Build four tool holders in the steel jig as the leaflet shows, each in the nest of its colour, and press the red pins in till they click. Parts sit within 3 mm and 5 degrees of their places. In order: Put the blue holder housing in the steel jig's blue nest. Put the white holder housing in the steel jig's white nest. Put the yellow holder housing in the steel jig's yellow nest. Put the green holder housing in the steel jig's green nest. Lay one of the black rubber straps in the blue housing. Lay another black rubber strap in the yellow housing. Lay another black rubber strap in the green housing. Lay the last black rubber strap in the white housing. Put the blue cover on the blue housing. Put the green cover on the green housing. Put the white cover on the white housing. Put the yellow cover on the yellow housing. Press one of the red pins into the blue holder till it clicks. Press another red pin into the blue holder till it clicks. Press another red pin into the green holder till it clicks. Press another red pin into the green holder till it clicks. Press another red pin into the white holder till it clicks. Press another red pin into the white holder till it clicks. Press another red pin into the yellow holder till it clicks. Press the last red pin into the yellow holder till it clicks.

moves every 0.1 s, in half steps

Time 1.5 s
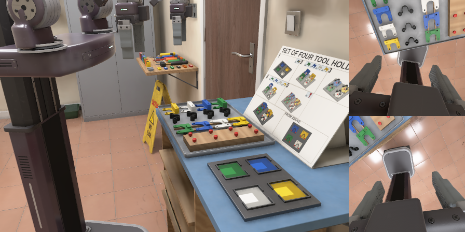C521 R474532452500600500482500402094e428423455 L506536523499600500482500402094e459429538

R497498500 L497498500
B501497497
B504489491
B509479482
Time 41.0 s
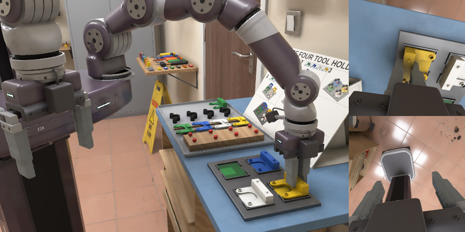C521 R455554350500600500441500419094e414446373 L570603399502600499403502477017e521499423

L499508502
L502506501
L500502500
L499500502
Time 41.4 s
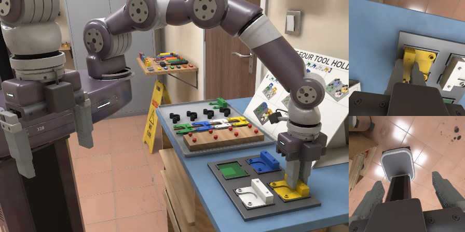C521 R455554350500600500441500419094e414446373 L570605399500600500403500476017e522503423

hold
hold
hold
L499498502500500500512
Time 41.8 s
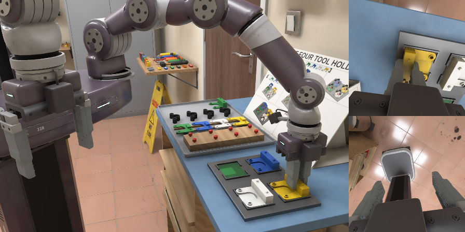C521 R455554350500600500441500419094e414446373 L570605399500600500403500477017e522503423

hold
hold
hold
L498494499
L497478500
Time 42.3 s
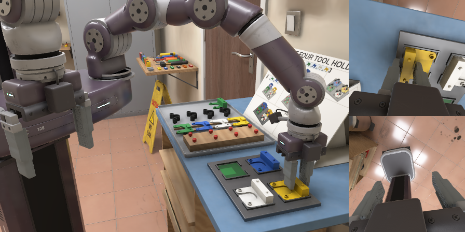C521 R455554350500600500441500419094e414446373 L570605399500600500403500476029e522503423

L496458505
L496440526500494500500
L493436554500488500500
L487454582500482500500
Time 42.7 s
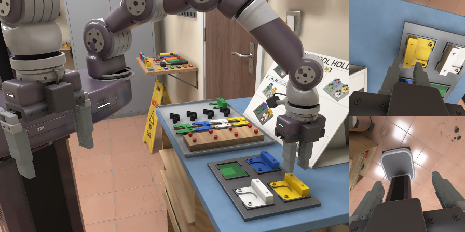C521 R455554350500600500441500419094e414446373 L570595403500600500404500474029e520492427

L485474603500478500540
L485490613500474503540
L486496615502472501540
L485498613502470501512
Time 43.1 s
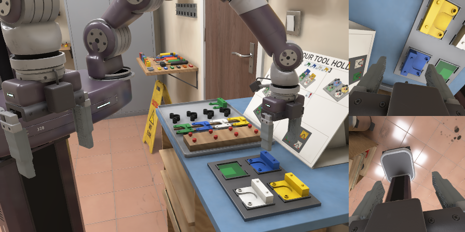C521 R455554351500600500441500419094e414446373 L567591427500600499410500456078e519483439

L484498614502468501500
L484498614502466501500
L484498614502464501500
L482500613502462501500
